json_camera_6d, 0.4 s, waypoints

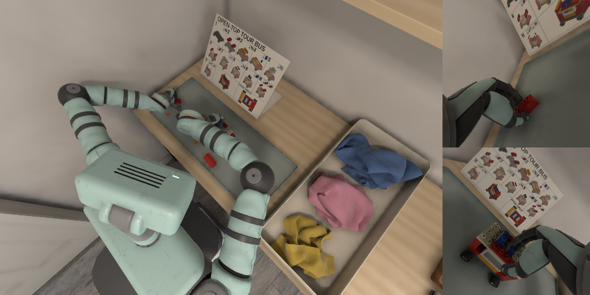R -31 -83 869, 5 38 92, 74 -64 23, 38, tips 13 14 105, 20 65 105, 6 64 105. L -239 -242 1059, 5 20 98, -2 98 -20, 25, tips 13 -21 104, 20 -58 105, 5 -58 105. Base. Camera 897, -4 -39 -92
{"right": {"position": [-0.031, -0.083, 0.869], "rotation": [-0.676, -0.666, 0.315, 0.735, -0.639, 0.225], "gripper": 0.038, "thumb": [0.013, 0.014, 0.105], "index": [0.020, 0.065, 0.105], "middle": [0.006, 0.064, 0.105]}, "left": {"position": [-0.239, -0.242, 1.059], "rotation": [0.999, 0.011, -0.051, -0.021, 0.980, -0.199], "gripper": 0.025, "thumb": [0.013, -0.021, 0.104], "index": [0.020, -0.058, 0.105], "middle": [0.005, -0.058, 0.105]}, "base": [0.000, 0.000, 0.000]}

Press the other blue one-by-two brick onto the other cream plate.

{"right": {"position": [-0.031, -0.084, 0.867], "rotation": [-0.676, -0.665, 0.318, 0.735, -0.638, 0.230], "gripper": 0.039, "thumb": [0.012, 0.014, 0.105], "index": [0.021, 0.065, 0.105], "middle": [0.005, 0.065, 0.106]}, "left": {"position": [-0.238, -0.243, 1.061], "rotation": [0.998, 0.016, -0.062, -0.033, 0.956, -0.291], "gripper": 0.018, "thumb": [0.013, -0.026, 0.104], "index": [0.020, -0.054, 0.105], "middle": [0.005, -0.053, 0.105]}, "base": [0.000, 0.000, 0.000]}
